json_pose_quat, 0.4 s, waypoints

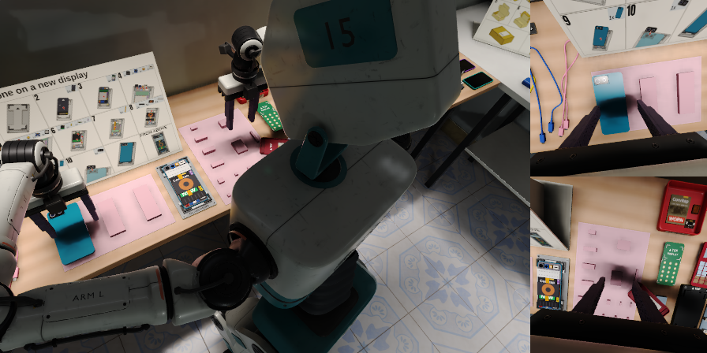R 421 -150 926, 0 0 -100, -21 -98 0, 62. L 451 360 868, 0 0 -100, -20 -98 0, 85. Base. Camera -91 364 1665, 35 -47 -81, -69 -71 12
{"right": {"position": [0.421, -0.150, 0.926], "rotation": [0.000, -0.994, 0.105, -0.001], "gripper": 0.062}, "left": {"position": [0.451, 0.360, 0.868], "rotation": [0.002, 0.995, -0.102, -0.001], "gripper": 0.085}, "base": [0.000, 0.000, 0.000]}

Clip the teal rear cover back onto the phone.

{"left": {"position": [0.455, 0.377, 0.859], "rotation": [-0.002, 0.995, -0.102, -0.001]}}
